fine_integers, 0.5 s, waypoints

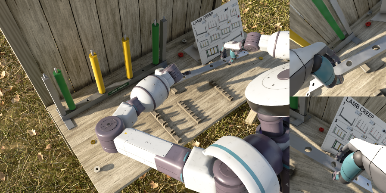R 682 -512 95, 0 3 -100, 99 -14 -1, 34, tips 21 31 153, 33 85 154, 9 85 154. L 748 -48 112, 1 4 -100, -99 14 0, 34, tips 22 -31 153, 34 -84 155, 9 -85 154. Base. Camera -29 574 1326, 51 -33 -80, -58 -82 -4
68220,-51197,9527,-23487,-20460,-352,3373,2140,3078,15315,3341,8486,15446,869,8496,15434,74763,-4832,11201,-20374,23487,338,3360,2158,-3058,15313,3408,-8446,15456,881,-8471,15390,0,0,0

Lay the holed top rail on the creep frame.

70927,-42271,18244,-23167,-20906,-273,1881,2478,6410,14228,3170,6847,15035,813,6900,14838,76094,4278,19491,-20685,23288,284,1896,2463,-6498,14146,3179,-6581,14878,801,-6946,14812,-8,20,0
